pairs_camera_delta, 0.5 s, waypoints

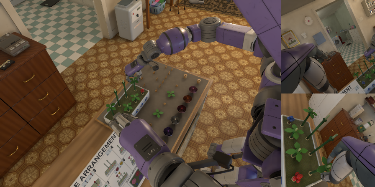R -39 -75 1017, 3 48 88, -97 22 -8, 15, tips 15 25 124, 15 66 126, 6 43 70, -10 40 63. L -8 102 440, -17 22 96, 63 77 -6, 96, tips 15 12 123, 21 -106 124, 4 -106 125, -13 -107 122. Base. Camera 909, -7 -62 -78

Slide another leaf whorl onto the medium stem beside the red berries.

R: position x=+6 y=-11 z=-26 rotation rx=+0.2 ry=-1.0 rz=-0.5 grip=+7 thumb thumb_x=+0 thumb_y=-7 thumb_z=+0 index index_x=+0 index_y=+8 index_z=+0 middle middle_x=+0 middle_y=+0 middle_z=+1 ring ring_x=+0 ring_y=+0 ring_z=+0 | L: position x=+0 y=+0 z=+0
